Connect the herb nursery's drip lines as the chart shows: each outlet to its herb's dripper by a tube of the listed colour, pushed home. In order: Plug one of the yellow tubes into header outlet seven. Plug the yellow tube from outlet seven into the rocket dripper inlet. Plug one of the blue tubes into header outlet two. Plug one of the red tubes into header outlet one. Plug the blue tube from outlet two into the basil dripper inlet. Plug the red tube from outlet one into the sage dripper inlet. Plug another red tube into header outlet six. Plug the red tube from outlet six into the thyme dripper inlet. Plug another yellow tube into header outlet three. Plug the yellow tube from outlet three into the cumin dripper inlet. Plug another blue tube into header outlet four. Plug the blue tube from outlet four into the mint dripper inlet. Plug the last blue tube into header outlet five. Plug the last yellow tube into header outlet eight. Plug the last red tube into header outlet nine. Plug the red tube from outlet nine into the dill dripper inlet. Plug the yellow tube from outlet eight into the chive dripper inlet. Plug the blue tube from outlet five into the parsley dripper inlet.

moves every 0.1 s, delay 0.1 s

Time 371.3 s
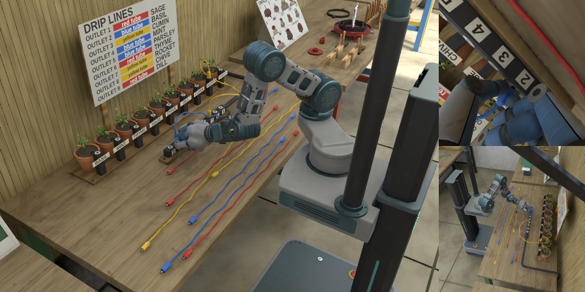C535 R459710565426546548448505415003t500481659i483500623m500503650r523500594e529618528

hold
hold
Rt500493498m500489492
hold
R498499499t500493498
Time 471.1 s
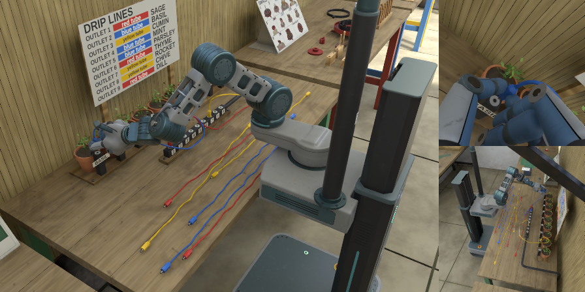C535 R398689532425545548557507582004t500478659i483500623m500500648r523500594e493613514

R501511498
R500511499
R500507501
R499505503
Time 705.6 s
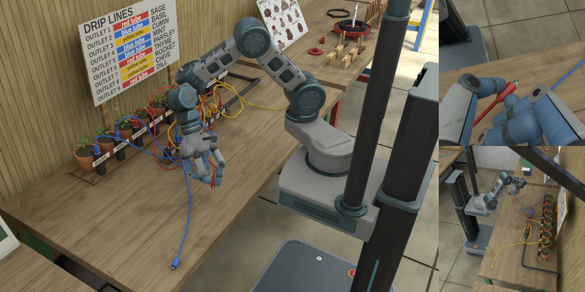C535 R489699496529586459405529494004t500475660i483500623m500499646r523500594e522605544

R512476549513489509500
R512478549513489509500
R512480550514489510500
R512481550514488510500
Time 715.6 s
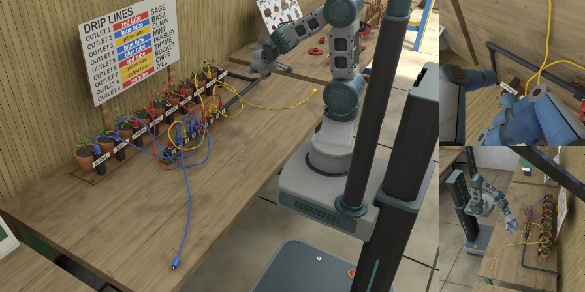C535 R538679642487570570407515467016t500459657i483500622m500495645r523500594e587590559

R544511529496519494500e489509521
R543512530496518494500
R544513529496518494500
R542514529496517493500
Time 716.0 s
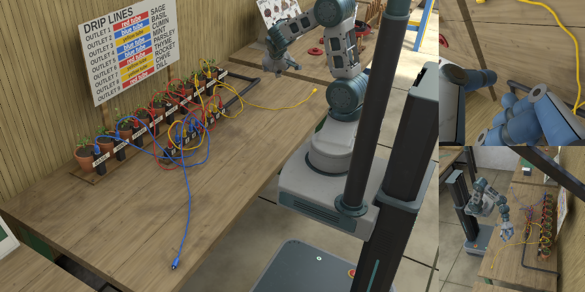C535 R557684654512575566403522492016t500459657i483500622m500495645r523500594e582593567

R542515529496517494500
R544516529497516494500
R543518529497515495500
R541520528497514495500
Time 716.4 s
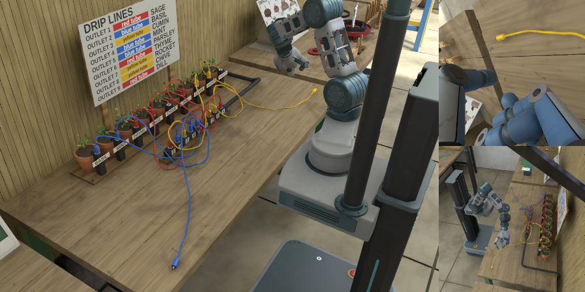C535 R576690666534576555406531515016t500459657i483500622m500495645r523500594e577599580

R542522528498514495500
R537526525498512495500
R530530520499509496500
R519531513500505498500
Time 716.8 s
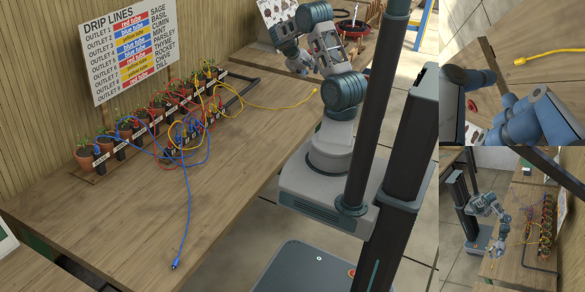C535 R594700678549576543413539531016t500459657i483500622m500495645r523500594e575610596

R508528506500502499500
R501520502
R498509500
R499502500501500500500
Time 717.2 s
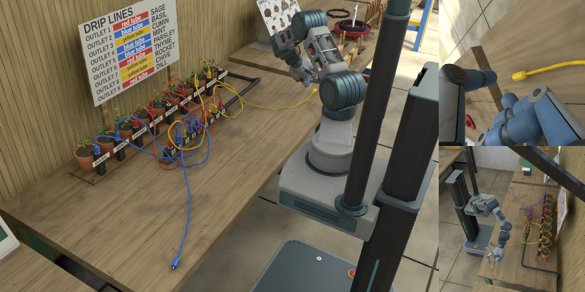C535 R599711681553575539416541535016t500459657i483500622m500495645r523500594e573618604

hold
hold
hold
hold
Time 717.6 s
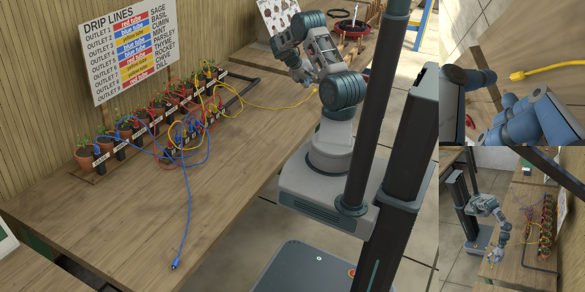C535 R599712681553575540416541536016t500459657i483500622m500495645r523500594e573619604

R502509505500505500500
R504519510500510500500
R503524510500510500500e492531517
R502522507500508500500e494529513
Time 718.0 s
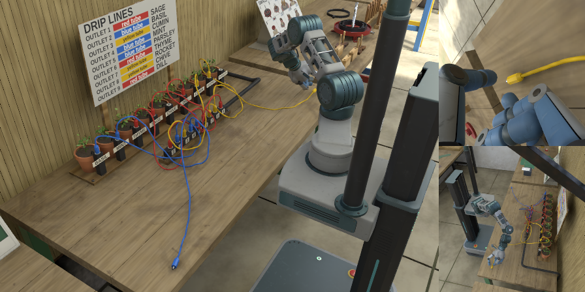C535 R600717684556575535419541543016t500459657i483500622m500495645r523500594e571624607

R502518503
R500516502
R500509501
hold
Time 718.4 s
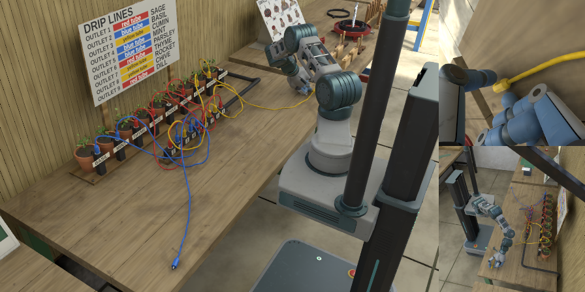C535 R600724685558575532422541547016t500459657i483500622m500494645r523500594e569633611

Rm500498498
Rm500496496
Rm500495495
Rm500494494
Rm500497497
Rt500507503m500498499
Rm500499499
Rt500508503
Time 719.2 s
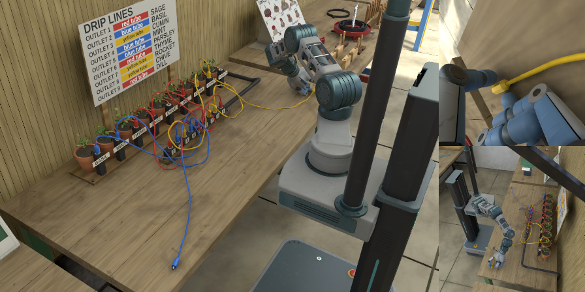C535 R601725685558575532421541547015t500460658i483500622m500494644r523500594e569633612

Rt500512500m500497498
Rt500514498m500495497
R499501500t500516496m500494495
R498502500500500500500t500518494m500492494
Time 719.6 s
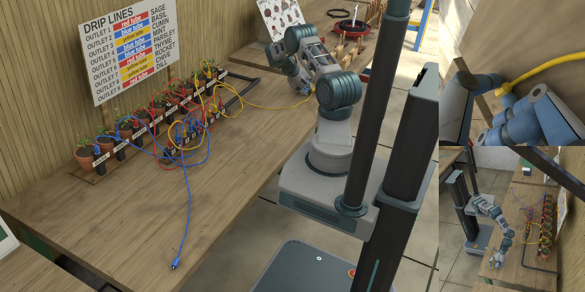C535 R601724685558575532422541547006t500469661i483500622m500495645r523500594e570633612

Rt500520492m500491492
Rt500522490m500490491
hold
Rm500490491
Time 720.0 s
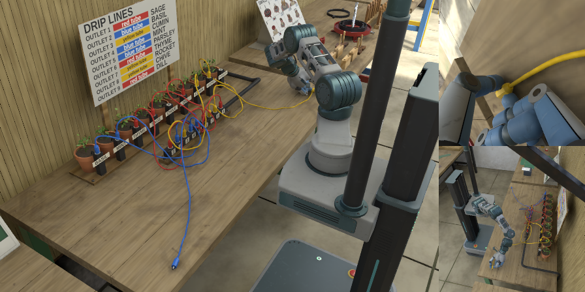C535 R601724685559574532422541547005t500472661i483500622m500496645r523500594e569633612

Rt500521490m500490491
hold
R499501500t500521490m500491492
R499492500
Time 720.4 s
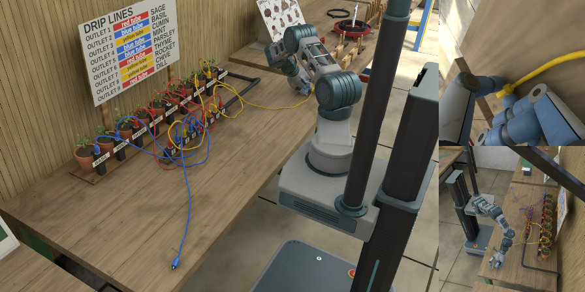C535 R601724685559574532422541547005t500473660i483500622m500497645r523500594e569633612

R499480501
R500466501
R500461500
R500474499
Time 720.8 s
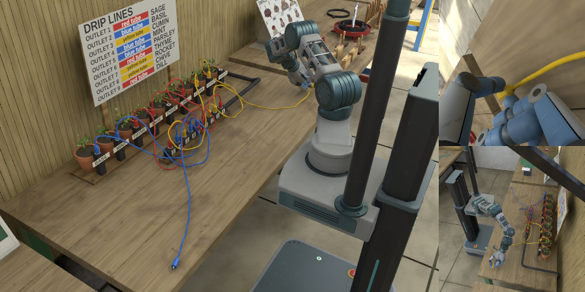C535 R600716685558575532422541547005t500475659i483500623m500498645r523500594e570628610

R500490500
hold
hold
hold
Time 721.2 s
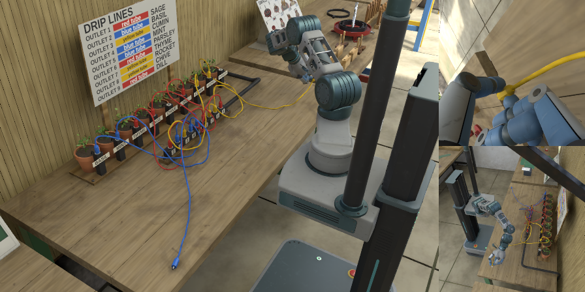C535 R600710685558575532422541547005t500475659i483500623m500498645r523500594e570624608

R492493492499502503500
R483486483499505506500
R474477474498507509500
R469474469497508511500
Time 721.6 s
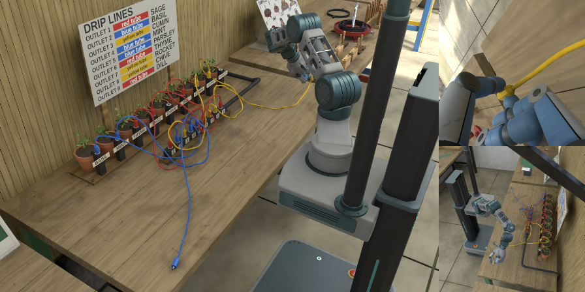C535 R597707681556577530422538549005t500475659i483500623m500498645r523500594e570621606

R466472466497509512500
R466473465497509512500e504476476
R464475466496510513500
R465476466495511515500
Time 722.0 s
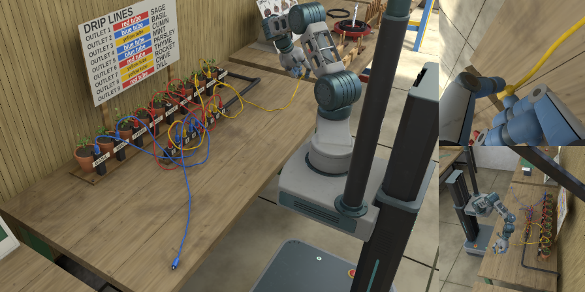C535 R583696668546586521423527558005t500475659i483500623m500498645r523500594e570609596

R462478466495511516500
R462480466496512516500
R462482466495513517500
R460483467495513518500
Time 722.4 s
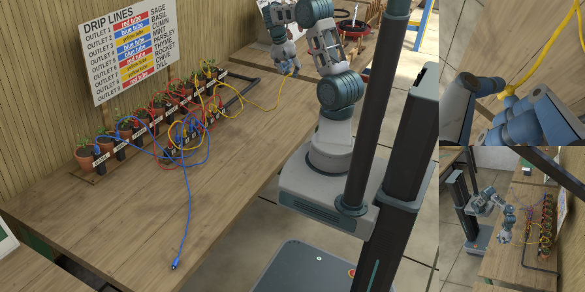C535 R567687653529595511428514568005t500475659i483500623m500498645r523500594e574601586

R460483467495513518500
R460483466495513518500
R460484467495513519500e522493485
R459485468495514520500
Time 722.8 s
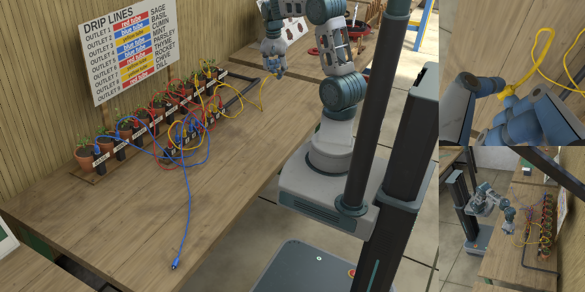C535 R550680639506600502441502580005t500475659i483500623m500498645r523500594e580595577

R458487470494515522500
R455489470494515523500
R454491472494516524500
R453493474494517525500
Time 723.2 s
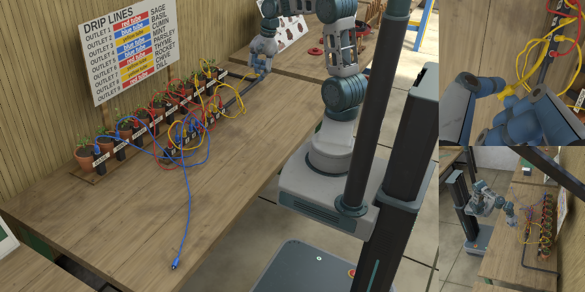C535 R531675626478598498460493591004t500475659i483500623m500498645r523500594e586593572

R453495478493517525500
R454497480493517525500
R454497481494517525500
R454498481495517525500
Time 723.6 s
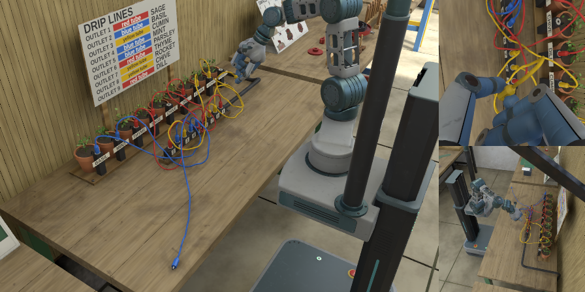C535 R511672616447585500486492599004t500475659i483500623m500498645r523500594e588591567

R451501483495517524500
R449505485495516523500
R449510490496515521500
R449516496497513518500e464510516
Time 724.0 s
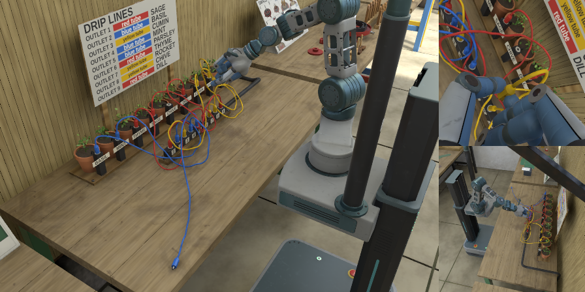C535 R490672609423564510512499599004t500475659i483500623m500498645r523500594e584591566

R450522500498510514500
R453525504498508511500
R457526507
R461526510
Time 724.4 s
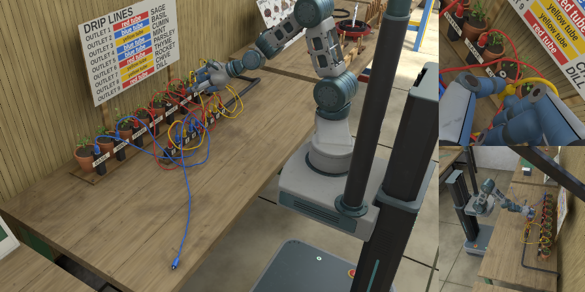C535 R469680609414548520526507596004t500475659i483500623m500498645r523500594e566596573

R465519510501501501500
R467513509
R473507507
R480504506
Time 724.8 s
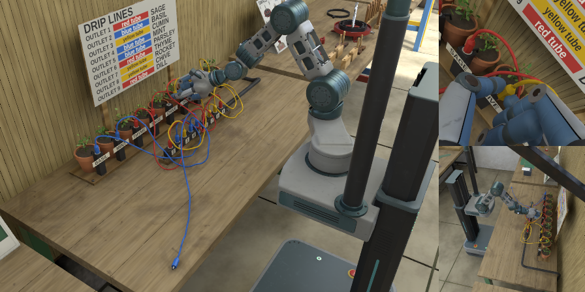C535 R454688613414546521527508596004t500475659i483500623m500498645r523500594e551603579

R489501504
hold
hold
hold
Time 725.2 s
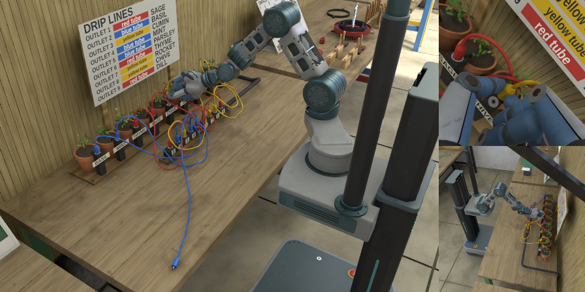C535 R448690614414546521528508596004t500475659i483500623m500498645r523500594e546605580

hold
hold
hold
R502505499499500500500
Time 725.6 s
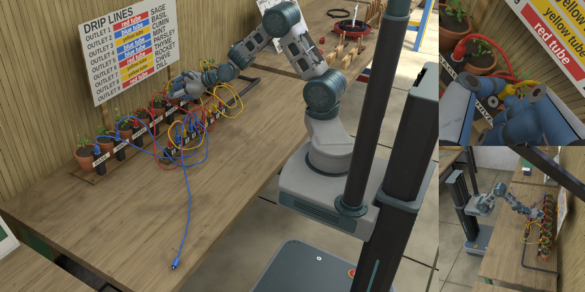C535 R448689614414546521528508596004t500475659i483500623m500498645r523500594e546605580

R503509498
R502510499499500501500
R500508500
R498506501
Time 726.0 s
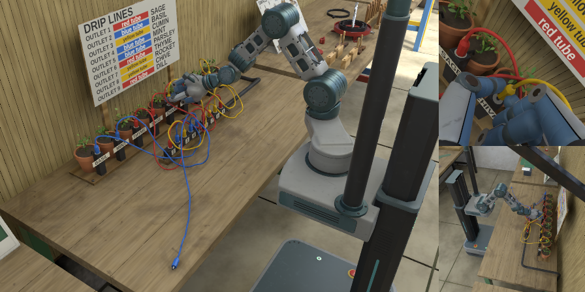C535 R449693614413545521528509596005t500475659i483500623m500499645r523500594e546607581

R498504502
R498504501
R499503501
R500502500
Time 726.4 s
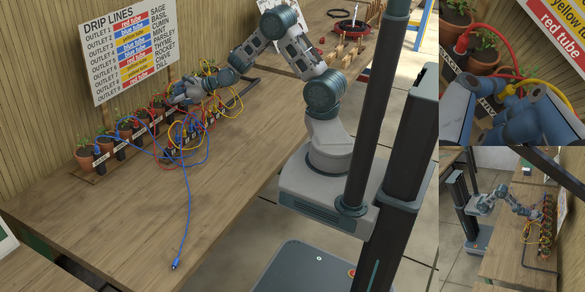C535 R448695614413545521528509596005t500475659i483500623m500499645r523500594e544608582

R500503500
hold
hold
hold
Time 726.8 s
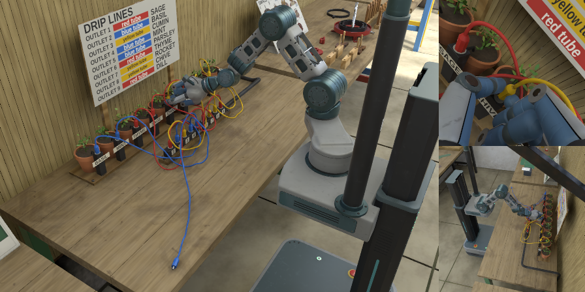C535 R449695614413545521528509596005t500476659i483500623m500499646r523500594e544609582

R500504499
R500507499
R500510499
R500512499
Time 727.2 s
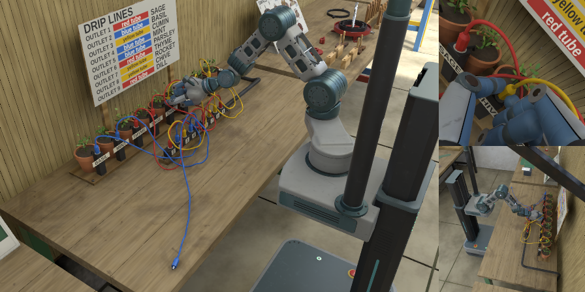C535 R449696614413544521528509596005t500476659i483500623m500499646r523500594e543609583

R500511500
R500507500
R500502500
R500498500
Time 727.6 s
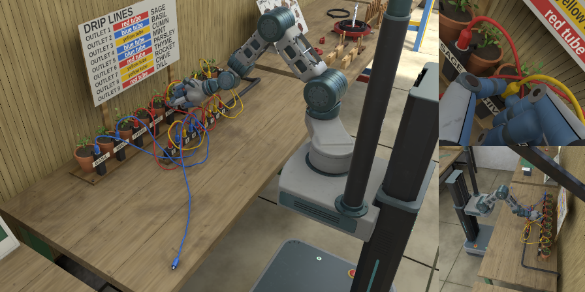C535 R449697614413544521528509596004t500477658i483500623m500500647r523500594e543611583

R500497500
hold
R500498501
hold
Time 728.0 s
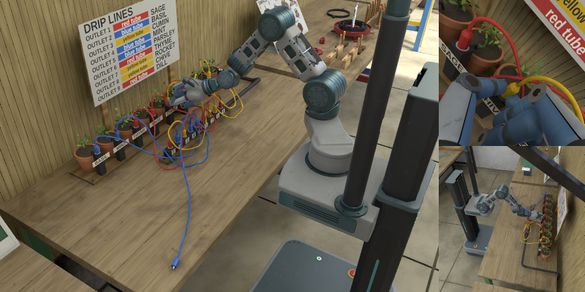C535 R449697614413545521528509596004t500478658i483500623m500501648r523500594e543610583

hold
hold
Rt500493498m500492496
hold
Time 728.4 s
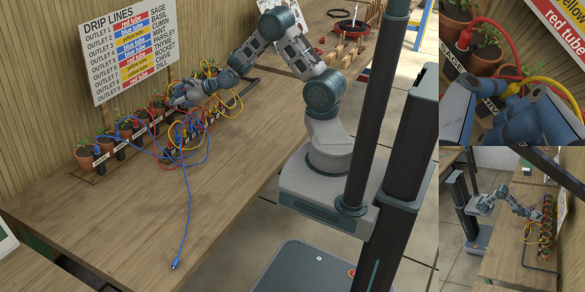C535 R449697614413545521528509596004t500478658i483500623m500501648r523500594e543610583

Rt500493498m500492495
Rt500492497m500491493
Rt500490499m500491493
Rt500490502m500490492
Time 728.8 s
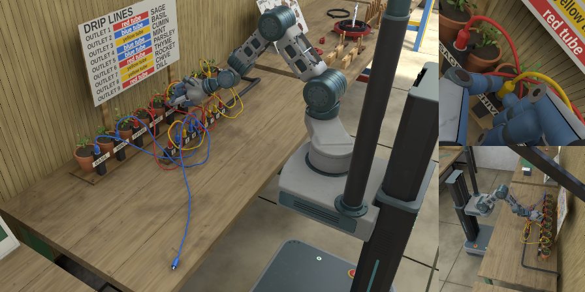C535 R449696615413545521528509596009t500468654i483500622m500495645r523500594e543609583

Rt500496503m500490491
Rt500500502
Rt500502501
hold
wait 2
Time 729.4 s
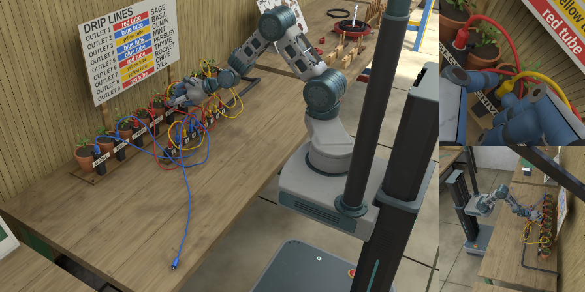C535 R449696615413545521528509596013t500463657i483500622m500494644r523500594e543610583

R500497500502498498500
R501494502505497497500
Rm500491492
R500500501m500495496
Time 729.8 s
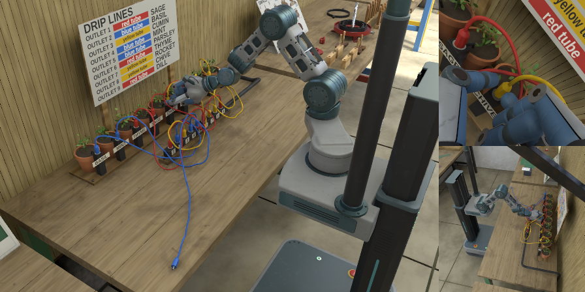C535 R449695615414546521526504597012t500463657i483500622m500494643r523500594e544609582

R498501500m500498498
R498500499m500499499
Rm500499499
R500500499m500497498
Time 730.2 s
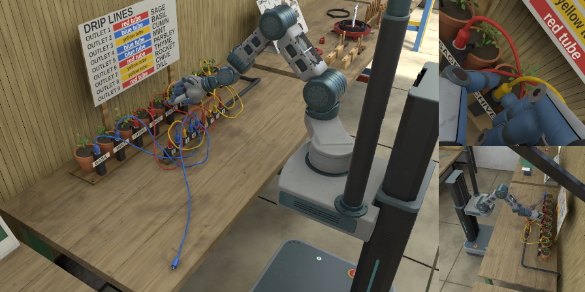C535 R449695615414546521526504597013t500463657i483500622m500495644r523500594e544609582

Rm500496497
Rm500494496
Rm500492495
hold
Rm500492494
Rt500507503m500496497
Rm500495495
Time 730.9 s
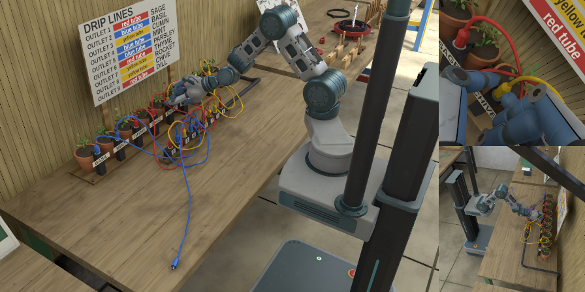C535 R449695615414546521526504597012t500463657i483500622m500494644r523500594e544608582

Rt500509502
Rt500513498m500495495
Rt500515497
Rt500517495m500494493
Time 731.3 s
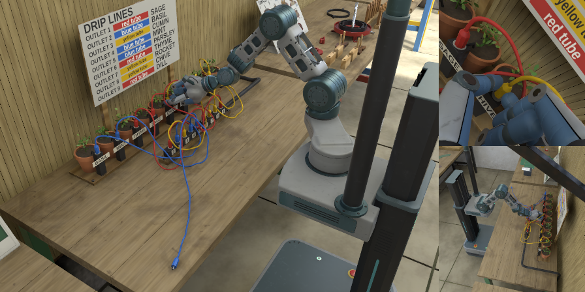C535 R449695615414546521526504597005t500471660i483500622m500495645r523500594e544608582

Rt500519493m500491492
Rt500521490
Rt500522490m500491492
hold
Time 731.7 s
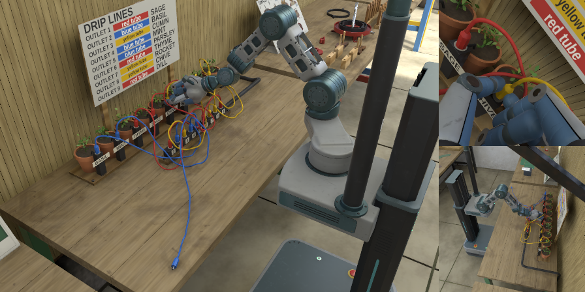C535 R449695615414546521525504597004t500474660i483500622m500497645r523500594e544608582

hold
hold
R500501500
R500501498
